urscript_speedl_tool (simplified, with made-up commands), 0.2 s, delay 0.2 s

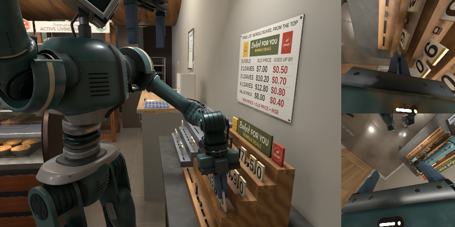R -51 -55 532, 0 100 0, 42 0 91, 110. L 148 364 574, 15 98 -10, 99 -14 9, 5. Base. Camera 1288, 0 22 98, 100 0 0

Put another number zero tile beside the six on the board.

right: speedl(in_tool([0.000, 0.000, 0.000, 0.00, 0.00, 0.00]), a=5)
right: rq_move(0)
left: speedl(in_tool([-0.010, 0.014, 0.012, 0.19, 0.15, -0.01]), a=5)
left: rq_move(255)
set_base([0.000, 0.000, 0.00])
